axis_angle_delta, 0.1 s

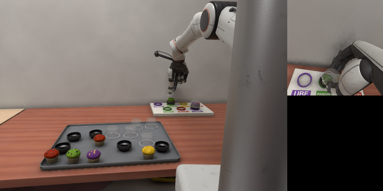R 940 111 918, 8 12 -99, 96 -28 4, 40, tips 21 36 176, 34 97 178, 9 96 178, -14 60 81, -31 59 74. Base. Camera -215 249 1143, 97 2 -22, 3 -100 0

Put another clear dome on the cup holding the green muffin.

position: 0.6 -0.3 -0.7; rotation: -0.29 -0.96 0.00 0.7; gripper: 2.4; thumb: 0.1 0.5 -0.1; index: 0.0 -0.3 -0.1; middle: 0.0 -0.2 0.0; ring: 0.0 0.0 0.0; little: 0.0 0.0 0.0
base: 0.0 0.0 0.0
